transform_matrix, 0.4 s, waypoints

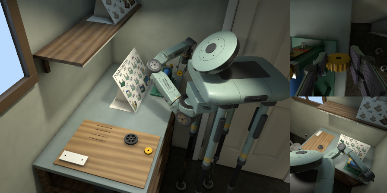R 140 -506 117, 13 -14 -98, -92 36 -17, 42. Base. Camera 653 1026 1082, -13 -78 -61, -99 14 3
matrix: -0.377 -0.917 0.127 0.140 -0.922 0.359 -0.145 -0.506 0.087 -0.172 -0.981 0.117; gripper: 0.042
base: 0.000 0.000 0.000

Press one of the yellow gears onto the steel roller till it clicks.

matrix: -0.441 -0.888 0.133 0.175 -0.889 0.412 -0.199 -0.580 0.122 -0.206 -0.971 0.100; gripper: 0.033
